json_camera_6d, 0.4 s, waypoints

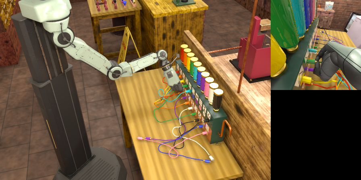R 309 -12 1951, 52 59 62, 7 70 -71, 0, tips 19 49 126, 25 67 130, 8 55 75, -14 51 67. Base. Camera 1331, -6 -79 -61
{"arm": {"position": [0.309, -0.012, 1.951], "rotation": [0.852, -0.413, -0.321, 0.070, 0.698, -0.713], "gripper": 0.000, "thumb": [0.019, 0.049, 0.126], "index": [0.025, 0.067, 0.130], "middle": [0.008, 0.055, 0.075], "ring": [-0.014, 0.051, 0.067]}, "base": [0.000, 0.000, 0.000]}

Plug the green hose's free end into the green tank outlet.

{"arm": {"position": [0.324, -0.019, 1.958], "rotation": [0.852, -0.423, -0.308, 0.088, 0.696, -0.713], "gripper": 0.000, "thumb": [0.026, 0.066, 0.116], "index": [0.030, 0.046, 0.117], "middle": [0.008, 0.055, 0.075], "ring": [-0.014, 0.051, 0.067]}, "base": [0.000, 0.000, 0.000]}
